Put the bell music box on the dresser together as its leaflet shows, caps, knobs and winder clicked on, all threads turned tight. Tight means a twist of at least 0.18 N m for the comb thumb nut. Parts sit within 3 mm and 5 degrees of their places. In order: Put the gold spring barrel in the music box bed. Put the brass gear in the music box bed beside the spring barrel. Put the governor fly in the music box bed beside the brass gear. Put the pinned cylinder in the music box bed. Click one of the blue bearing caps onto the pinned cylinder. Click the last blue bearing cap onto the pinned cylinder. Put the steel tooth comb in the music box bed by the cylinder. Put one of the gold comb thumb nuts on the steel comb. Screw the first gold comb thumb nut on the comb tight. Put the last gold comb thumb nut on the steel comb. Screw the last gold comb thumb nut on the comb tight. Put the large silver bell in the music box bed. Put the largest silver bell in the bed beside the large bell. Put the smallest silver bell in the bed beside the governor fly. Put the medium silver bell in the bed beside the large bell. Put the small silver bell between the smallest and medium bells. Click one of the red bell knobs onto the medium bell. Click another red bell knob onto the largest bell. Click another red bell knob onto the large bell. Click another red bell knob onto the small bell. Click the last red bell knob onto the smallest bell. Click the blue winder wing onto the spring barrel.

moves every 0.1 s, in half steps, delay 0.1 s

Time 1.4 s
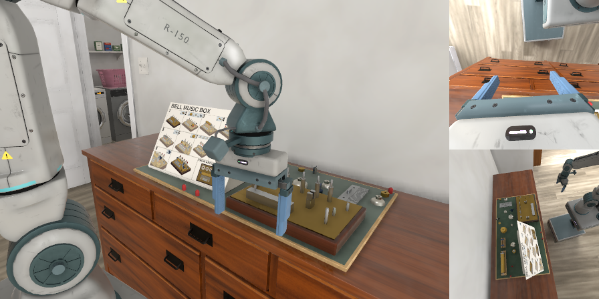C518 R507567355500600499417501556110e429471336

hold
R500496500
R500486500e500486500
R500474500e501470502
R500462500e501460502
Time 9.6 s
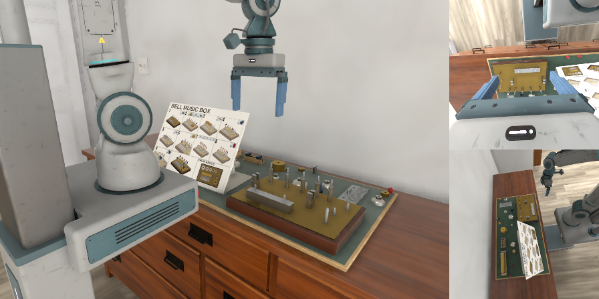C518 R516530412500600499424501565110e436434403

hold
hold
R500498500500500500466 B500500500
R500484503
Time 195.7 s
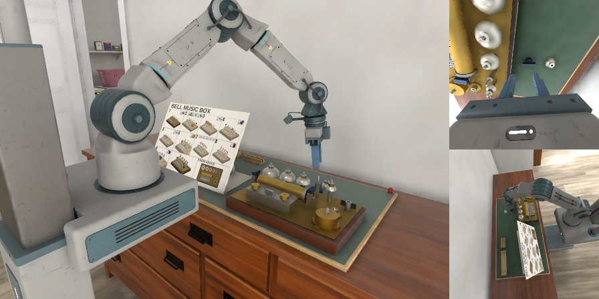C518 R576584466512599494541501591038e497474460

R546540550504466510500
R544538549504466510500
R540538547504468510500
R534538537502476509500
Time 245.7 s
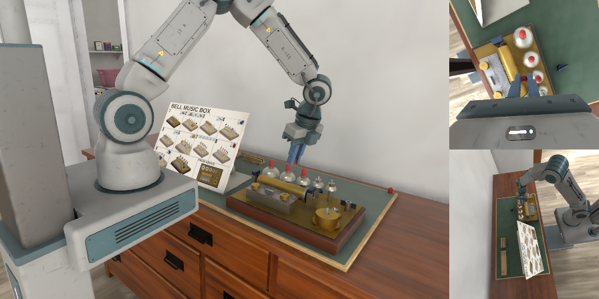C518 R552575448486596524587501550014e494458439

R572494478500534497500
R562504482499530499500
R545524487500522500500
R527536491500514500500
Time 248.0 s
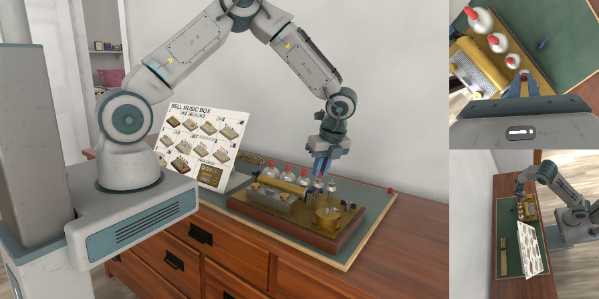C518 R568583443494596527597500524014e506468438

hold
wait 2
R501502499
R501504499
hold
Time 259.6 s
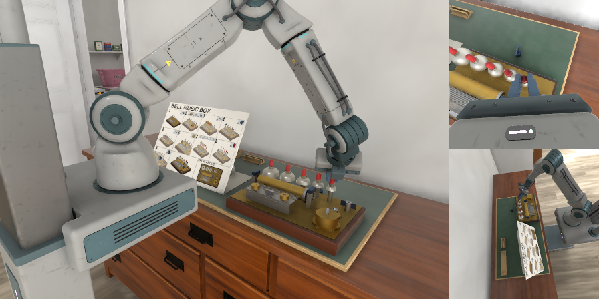C518 R576584437518575563596500472013e513470416

R501504499
R501502499
hold
hold
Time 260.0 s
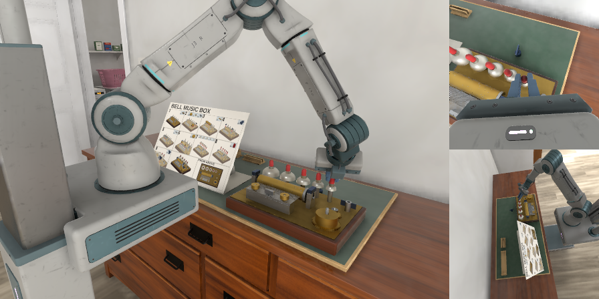C518 R576584437518576562596500472013e513470416

R501500501500500500515
hold
hold
R500500500
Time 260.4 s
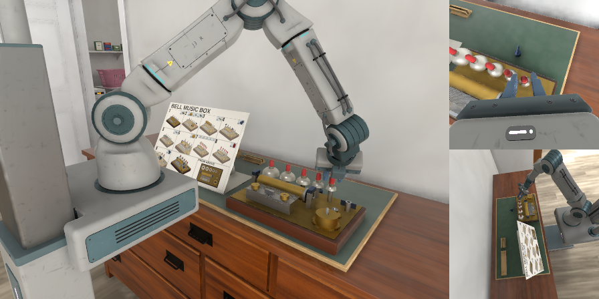C518 R576584437518576562596500472028e513470416

R500492500
R500476500
R500460503499502501500
R500448508496502501500
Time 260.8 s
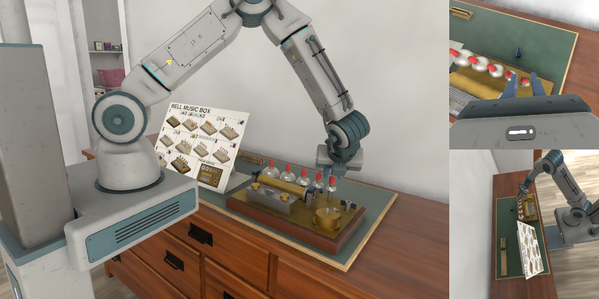C518 R576580437518576562596500472028e512468417

R502454520493504501500
R504468534487510504500
R506494548483514508500
R508522560480514508500
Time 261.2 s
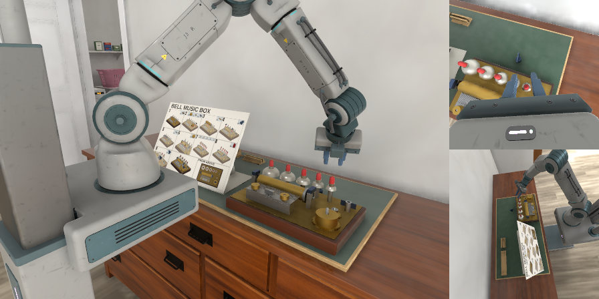C518 R577572442519581555594500467028e505462421

R510544564478516509500
R509554570475518512500
R508562571475518512500
R508568568477518510500
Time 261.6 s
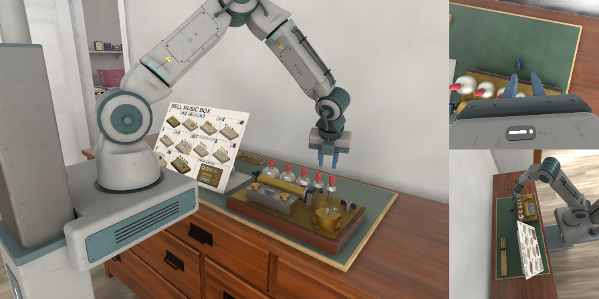C518 R579582456518591538590501456028e504466436

R507566556480516510500
R505556541485512508500
R502542526491506505500
R501526510
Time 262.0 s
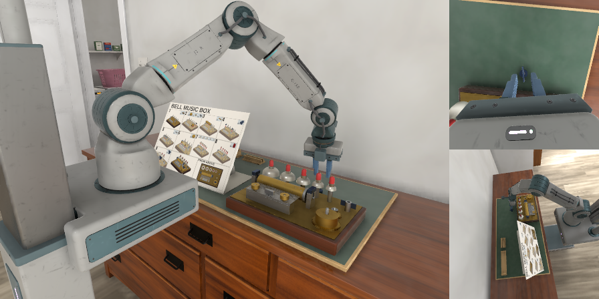C518 R580595467515596524585500447028e505478454

R501514501
hold
hold
hold
R500510500
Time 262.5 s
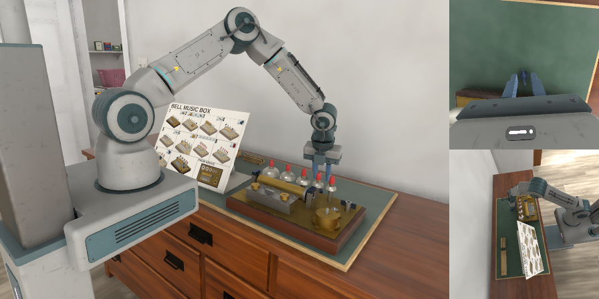C518 R580598468515596523585500447028e506481456

R500520500
R500530500
R500532500
R500526500
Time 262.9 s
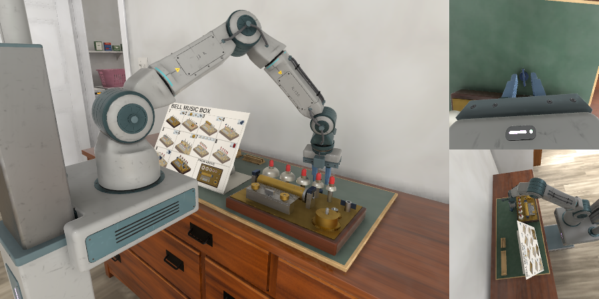C518 R580601468515596523585500447028e508483456

R500518500
R500508500
R500502500
hold
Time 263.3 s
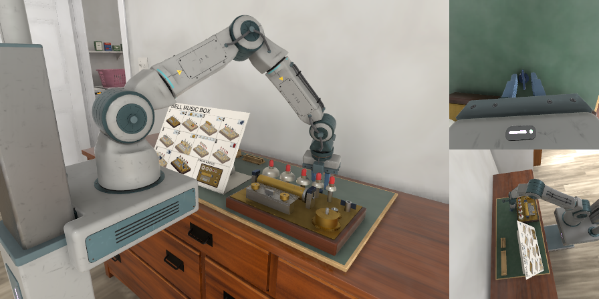C518 R580606468515596523585500447028e510486456

hold
R500500500500500500472
hold
hold
hold
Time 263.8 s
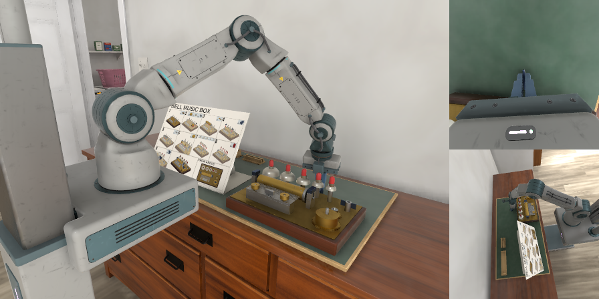C518 R580606468515596523585500447004e510486456

R500490500
R500472500
R497450497500498500500
R496432490500494500500
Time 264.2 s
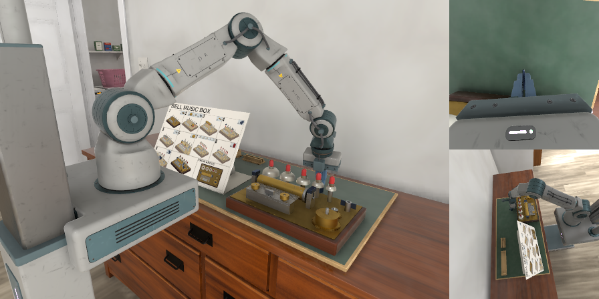C518 R580602468515596523585500447004e509484456

R494418478500486500500
R488410463500476500500e474444472
R484412450500468500500
R482422441500464500500
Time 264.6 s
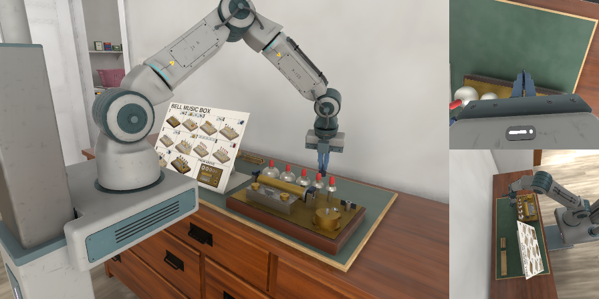C518 R578584462512596525591499459004e503473452

R483442440499462501500
R483462440499460501500
R482482441500460500500
R482494441500462500500
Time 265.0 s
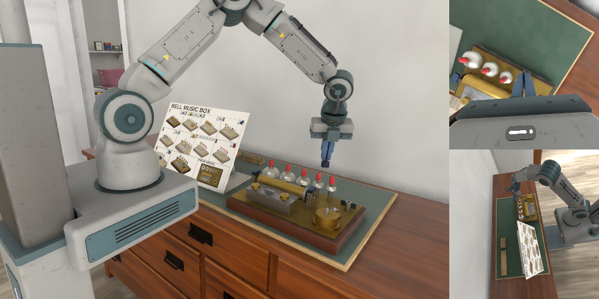C518 R575572449504596527599499487004e501465442

R483498440500462500500
R483500443500460500500
R482502441500462500500
R482504441499462501500
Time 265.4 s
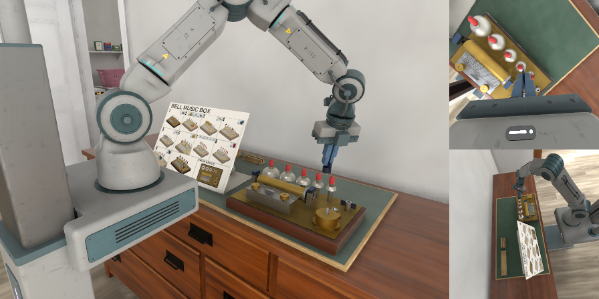C518 R571572436496596528599499516004e503463433

R483506440499462501500
R483510440500462500500
R483512440500462500500
R482512441500460500500
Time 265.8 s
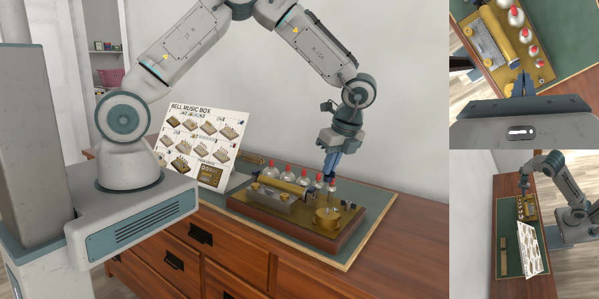C518 R567574423488596525590500543004e505463426

R483512443500462500500
R483512443499462501500
R486520448497468500500
R489534461499476499500
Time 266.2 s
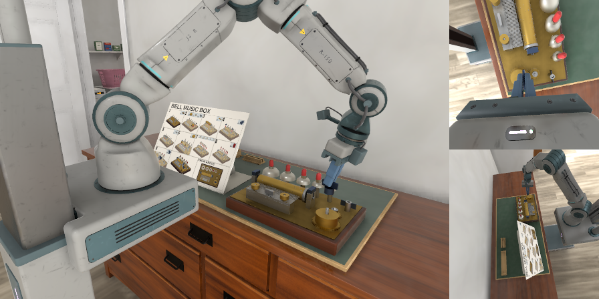C518 R563577411481596520574500567004e508465420

R493536477500484500500
R498528491
R500516497
R500508500
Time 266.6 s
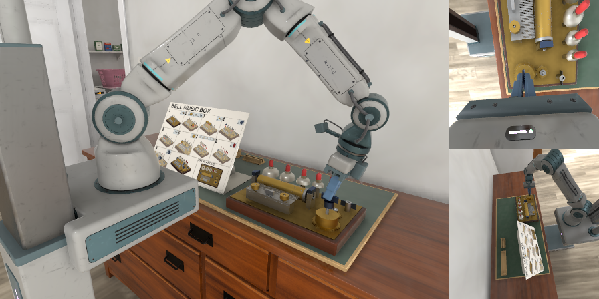C518 R562583406479596519567500574004e511468418

hold
hold
hold
R500498500
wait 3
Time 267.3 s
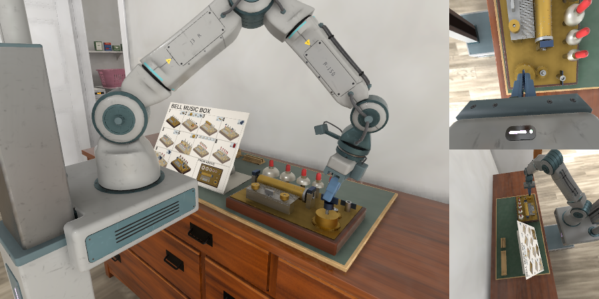C518 R562584406479596519567500574004e512468418

hold
R499502501500498500500
R499506501
R500510500
R499512499
R500500500
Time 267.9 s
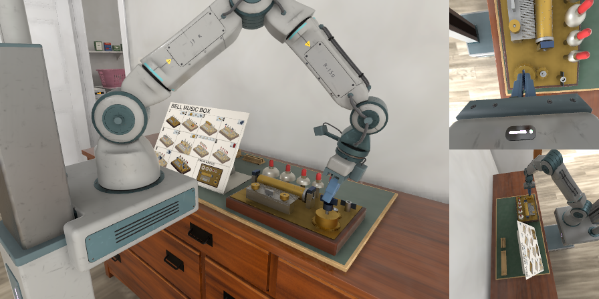C518 R561585407479596519567500574004e512469418

R501494499
hold
hold
hold
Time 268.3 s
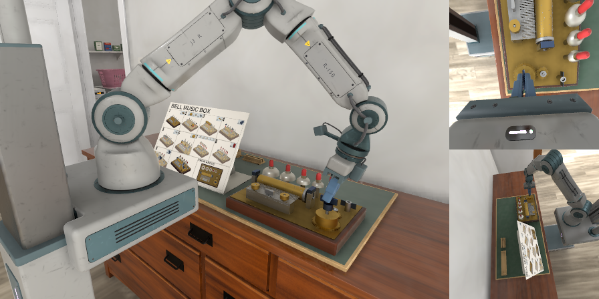C518 R562585407479596519567500574004e512469418

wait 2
R501502499
hold
R501504499500498500500
hold
R501508499
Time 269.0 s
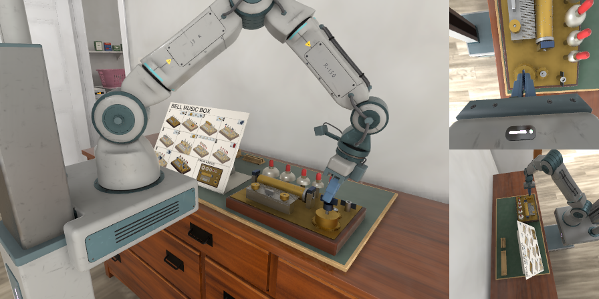C518 R562584407479596519566500575004e512469418

R501514499
R501518499
R501494499
hold
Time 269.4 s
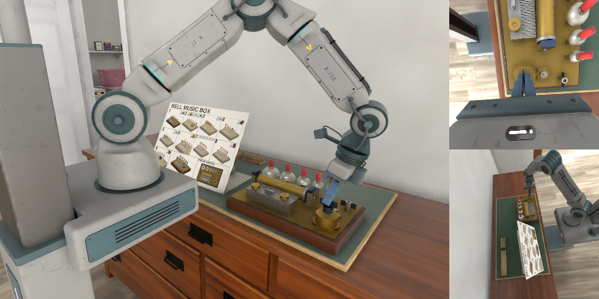C518 R562587407478596519566500575004e513470418

hold
hold
hold
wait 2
R500502500
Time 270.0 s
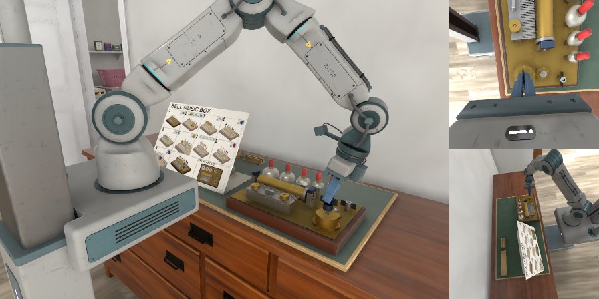C518 R562585407479596519566500575004e512469418

R500502500500500500500
hold
R499500499
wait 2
R501500499
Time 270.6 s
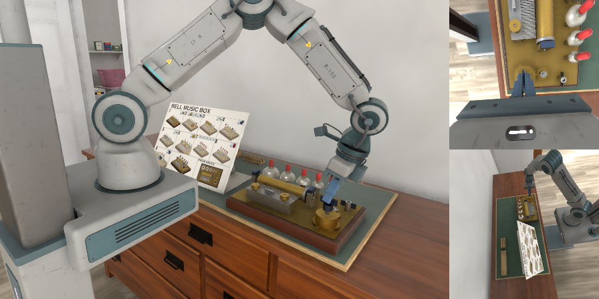C518 R561585407479596519566500575004e512469417

hold
hold
R501500501
hold
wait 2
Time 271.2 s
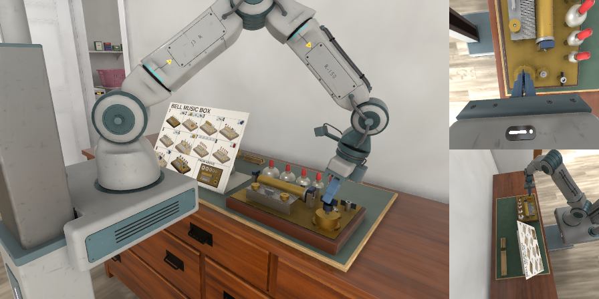C518 R562585407478596519566500575004e512469418

R500502500
R500506500
R500512500
R500512500
R500512500
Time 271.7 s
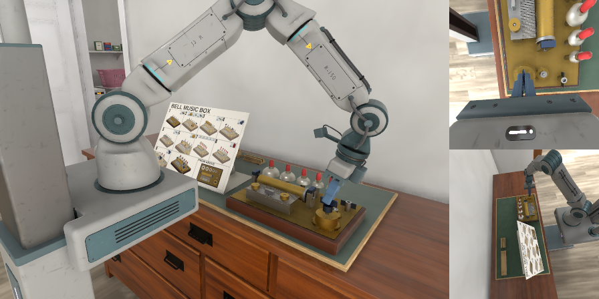C518 R562586407479596519566500575004e513470418

R499508499
hold
R500500500
hold
hold
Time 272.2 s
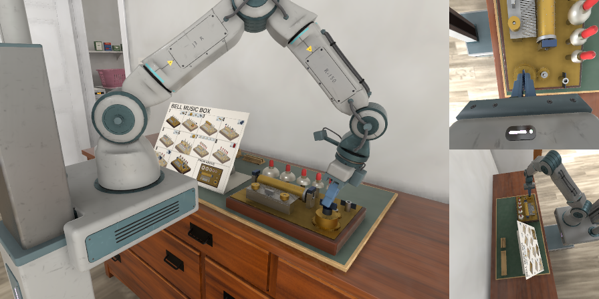C518 R562588407479596519566500575004e514470418

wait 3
R499518501
R497532503
R497534503
hold
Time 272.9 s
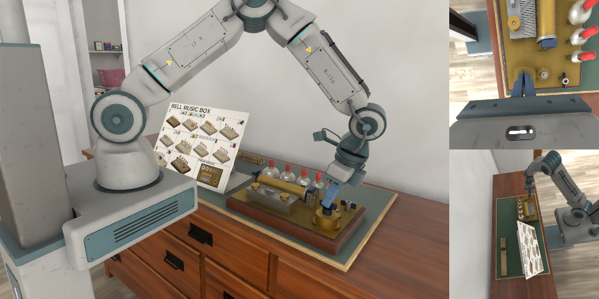C518 R561588407479596519566499575004e514471418

hold
R497530503
R499516501
R500502500
R501498499
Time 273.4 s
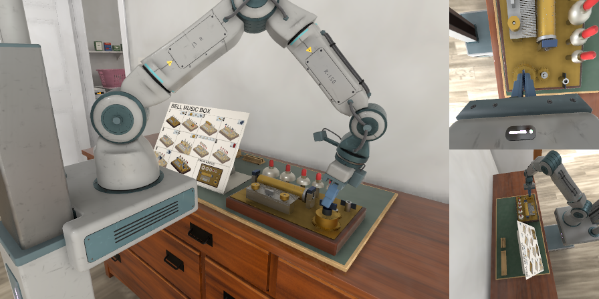C518 R561588407479596519566500575004e514471417

hold
hold
R501498499500500500540
R501498499500500500540
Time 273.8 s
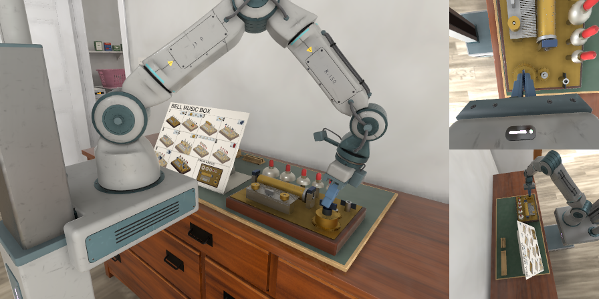C518 R561588407478596519566500575004e514471417

R500498500500500500533
hold
R499492501
R499478501
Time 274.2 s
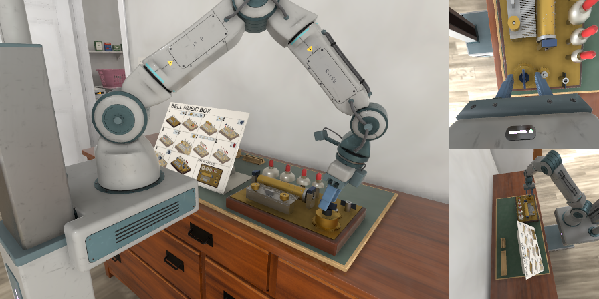C518 R562588407478596519566500575045e514471417

R491460508
R479442519
R470428527
R464418532
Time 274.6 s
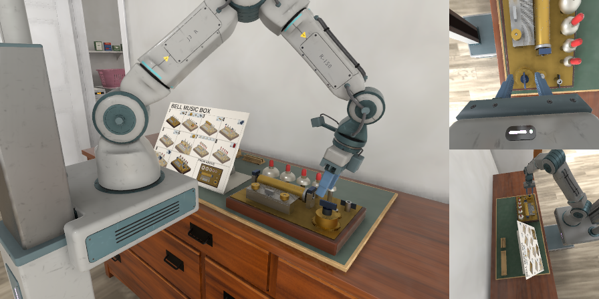C518 R559578409479596519566500575045e509465419

R464414532
R464414535
R466418534500498500500
R466422531
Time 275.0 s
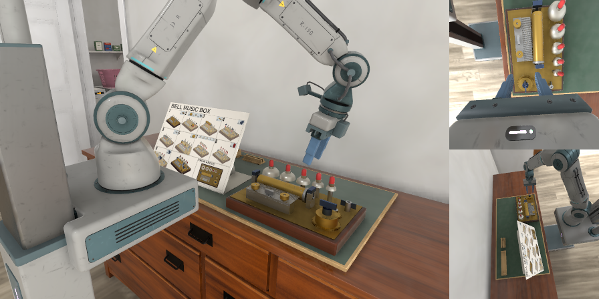C518 R551559417479596519566500575045e495453421

R470436527500500500500
R473458524
R475486523
R476512524
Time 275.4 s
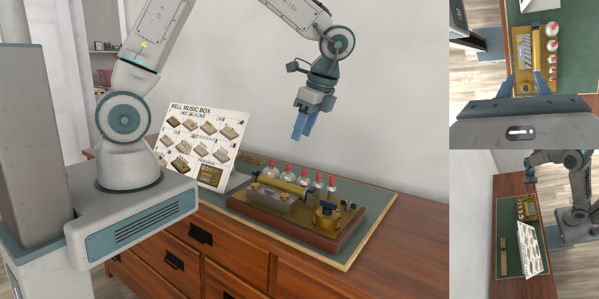C518 R545547422479596518566500575045e483445421

R481524520
R489520512
R497512503
R499506499
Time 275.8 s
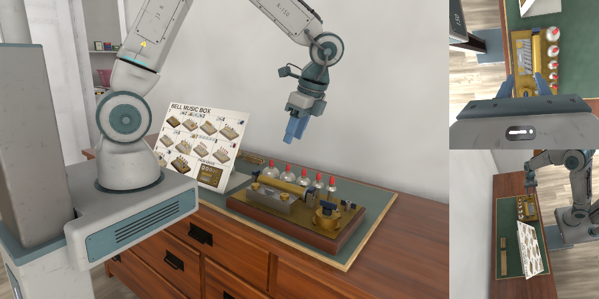C518 R542551426479596518566500575045e481445422

hold
R500500500
hold
hold
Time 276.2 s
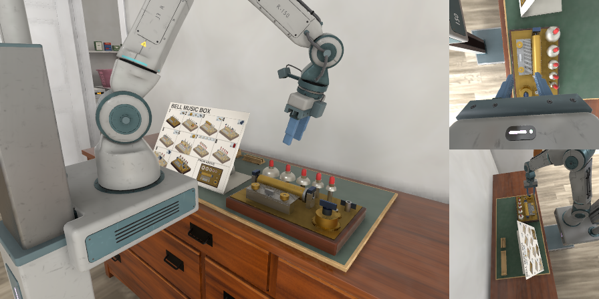C518 R542551426479596519566500575045e481445422

hold
hold
hold
hold
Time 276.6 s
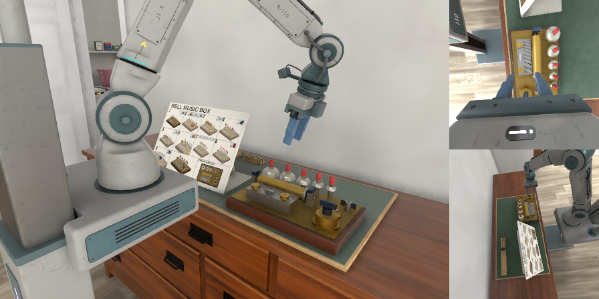C518 R542551426479596519566500575045e481445422

done
